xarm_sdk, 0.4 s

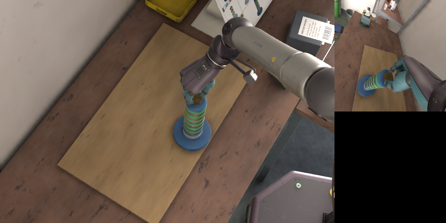R 544 -100 266, 0 1 -100, 74 68 0, 9, tips 15 30 124, 15 64 125, 7 44 67, -10 40 60, -21 39 54. Camera 515 514 1500, 7 -41 -91, -98 -20 1
arm.set_servo_cartesian([544.3, -99.7, 265.7, 179.9, -0.4, 132.6])
arm.set_gripper_position(81)
arm.move_thumb(15.3, 29.7, 124.1)
arm.move_index(15.1, 63.9, 125.3)
arm.move_middle(6.7, 43.9, 67.4)
arm.move_ring(-9.6, 40.1, 59.5)
arm.move_little(-20.8, 39.3, 54.0)

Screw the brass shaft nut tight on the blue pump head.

arm.set_servo_cartesian([543.9, -99.3, 262.9, 180.3, 0.0, 100.4])
arm.set_gripper_position(0)
arm.move_thumb(19.2, 62.7, 109.5)
arm.move_index(22.0, 29.6, 108.5)
arm.move_middle(6.7, 43.9, 64.2)
arm.move_ring(-10.1, 41.5, 56.8)
arm.move_little(-20.6, 39.5, 52.3)
